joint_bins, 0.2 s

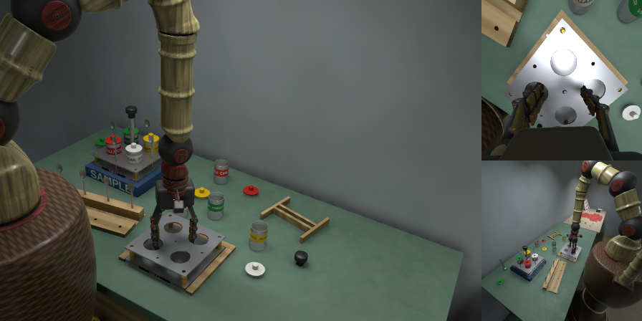R joints 15 37 24 119 9 0 -79, 413 -104 56, 0 0 -100, 82 -57 0, 78. Torso joints 385. Base. Camera -297 -838 896, 69 52 -50, 64 -77 8

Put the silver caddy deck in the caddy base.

128 121 143 118 132 129 124 134 128 128 128 128
